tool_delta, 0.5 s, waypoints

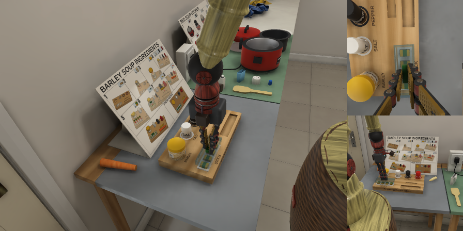R 63 530 509, 4 100 8, 89 -1 -45, 11. Camera 618, -6 62 78, 100 9 0

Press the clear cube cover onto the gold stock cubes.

R498500503500500502490
